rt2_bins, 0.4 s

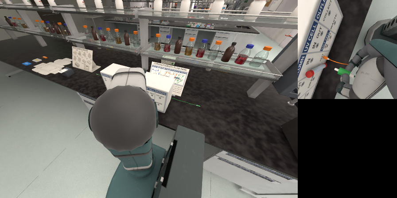R 268 -357 1120, 69 -46 -56, -61 5 -79, 1, tips 19 36 106, 18 57 108, 6 46 63. Base. Head -66 46. Camera -27 100 1595, 29 -64 -72, -91 -41 0

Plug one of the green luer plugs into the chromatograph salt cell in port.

0 125 116 52 112 120 123 255 128 128 128 128 128 128 128 128 128 128 128 128 128 128
